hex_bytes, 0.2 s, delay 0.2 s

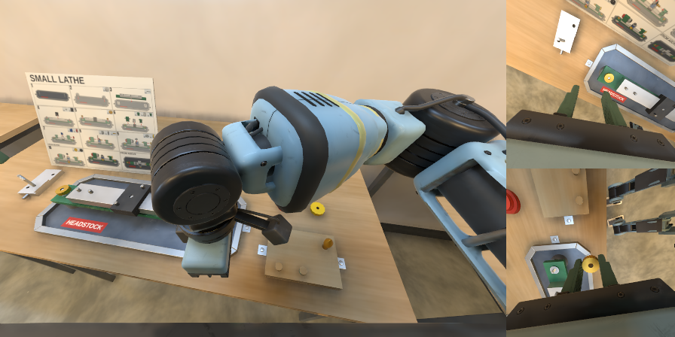R -54 322 104, -1 100 0, -1 0 -100, 28. L -580 252 271, 0 100 1, 99 -1 12, 42. Base. Head 0 46. Camera 442, 0 72 69, 100 0 0

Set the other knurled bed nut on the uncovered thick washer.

800800800800800800FFF8008008008008008009E08407F8819800800
